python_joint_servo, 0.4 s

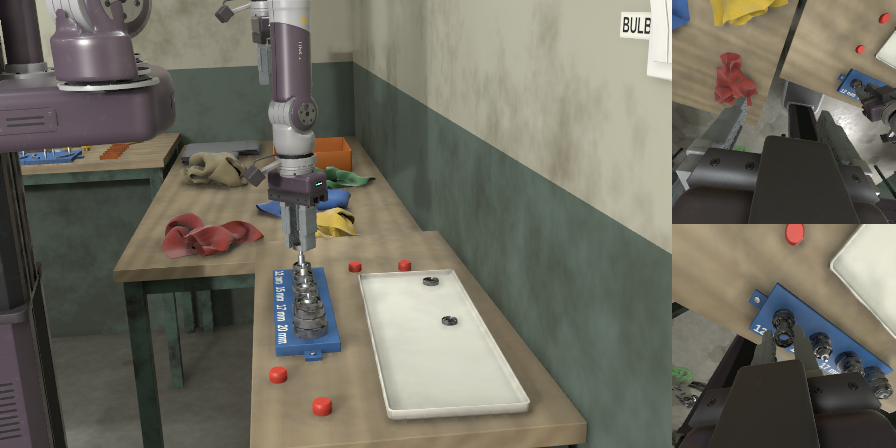R joints -31 61 14 106 3 -2 -7, 344 -19 80, 0 0 -100, 58 -81 0, 26. L joints 11 4 28 114 0 33 -11, 361 250 332, 0 0 -100, 0 -100 0, 94. Torso joints 917. Base. Camera 82 -1241 473, 25 93 -28, 96 -27 -4
right.servo_j([-0.540, 1.061, 0.247, 1.858, 0.044, -0.027, -0.126])
right.gripper.move(0.026)
left.servo_j([0.196, 0.076, 0.496, 1.992, -0.006, 0.572, -0.191])
left.gripper.move(0.094)
torso.move(0.917)
base.move(0.000, 0.000, 0.000)

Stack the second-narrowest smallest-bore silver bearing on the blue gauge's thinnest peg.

right.servo_j([-0.540, 1.107, 0.255, 1.813, 0.011, -0.036, -0.093])
right.gripper.move(0.015)
